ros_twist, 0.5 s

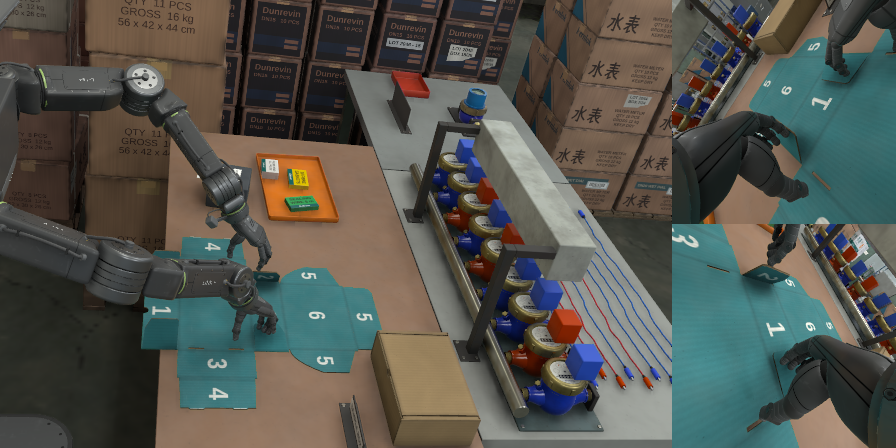R 625 -81 868, -6 -10 -99, 81 58 -11, 59, tips 13 3 105, 19 74 106, 3 76 105, -11 76 102, -23 77 91. L 619 112 918, -9 10 -99, -95 28 12, 61, tips 13 -3 104, 23 -76 105, 3 -76 105, -11 -76 103, -23 -76 91. Base. Camera 427 -1369 2053, 21 81 -55, 97 -14 18

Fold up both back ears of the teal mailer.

right_twist: {linear: {x: 0.003, y: 0.002, z: 0.005}, angular: {x: 0.01, y: 0.00, z: 0.00}}
right_gripper: {position: 0.069}
right_thumb: {thumb_x: 0.000, thumb_y: 0.000, thumb_z: 0.000}
right_index: {index_x: -0.002, index_y: 0.004, index_z: -0.003}
right_middle: {middle_x: 0.000, middle_y: 0.000, middle_z: 0.000}
right_ring: {ring_x: 0.000, ring_y: 0.000, ring_z: 0.000}
right_little: {little_x: 0.000, little_y: 0.000, little_z: 0.000}
left_twist: {linear: {x: 0.012, y: -0.021, z: -0.069}, angular: {x: 0.00, y: 0.00, z: -0.42}}
left_gripper: {position: 0.059}
left_thumb: {thumb_x: 0.000, thumb_y: 0.000, thumb_z: 0.000}
left_index: {index_x: -0.001, index_y: -0.001, index_z: 0.001}
left_middle: {middle_x: 0.000, middle_y: 0.000, middle_z: 0.000}
left_ring: {ring_x: 0.000, ring_y: 0.000, ring_z: 0.000}
left_little: {little_x: 0.000, little_y: 0.000, little_z: 0.000}
cmd_vel: {linear: {x: 0.000, y: 0.000}, angular: {z: 0.002}}
